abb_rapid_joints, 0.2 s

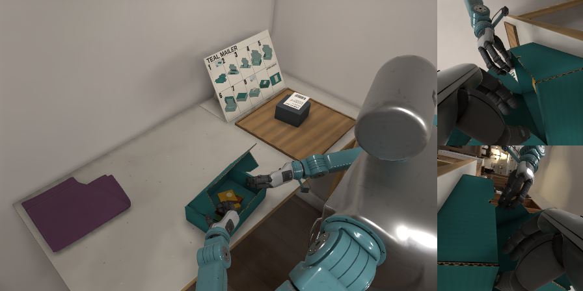R joints 7 44 -43 115 11 4 -34, 433 -90 915, 88 28 -39, -9 90 44, 29, tips 15 25 124, 21 69 125, 4 69 125. L joints 30 57 -59 119 77 -9 -95, 442 106 931, 83 -32 -46, 29 95 -13, 30, tips 16 -24 125, 21 -69 126, 4 -69 125. Torso joints 343. Base. Camera 30 624 1818, 45 -59 -67, -79 -61 0
T_ROB_R: MoveAbsJ [7.5,44.0,-43.4,114.7,11.1,4.1,-33.6], vmax, fine, tool0;
T_ROB_R: g_MoveTo 29.2;
T_ROB_R: Set_thumb [15.4,24.6,124.4];
T_ROB_R: Set_index [21.4,68.6,125.0];
T_ROB_R: Set_middle [4.2,68.8,125.4];
T_ROB_L: MoveAbsJ [30.2,56.8,-59.1,118.5,76.6,-9.1,-94.9], vmax, fine, tool0;
T_ROB_L: g_MoveTo 29.6;
T_ROB_L: Set_thumb [15.6,-24.0,124.7];
T_ROB_L: Set_index [21.3,-68.6,125.6];
T_ROB_L: Set_middle [4.2,-68.8,125.1];
Set_torso [343.2];
Set_base [0.0,0.0,0.0];

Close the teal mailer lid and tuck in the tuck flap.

T_ROB_R: MoveAbsJ [6.9,44.3,-42.9,115.4,11.0,3.7,-33.6], vmax, fine, tool0;
T_ROB_R: Set_thumb [15.6,24.6,124.7];
T_ROB_R: Set_index [21.4,69.6,125.0];
T_ROB_R: Set_middle [4.2,68.8,125.5];
T_ROB_L: MoveAbsJ [29.2,57.0,-58.1,119.4,75.0,-9.5,-93.5], vmax, fine, tool0;
T_ROB_L: g_MoveTo 30.0;
T_ROB_L: Set_thumb [15.4,-23.5,124.4];
T_ROB_L: Set_index [21.7,-68.1,125.5];
T_ROB_L: Set_middle [4.8,-68.8,125.5];
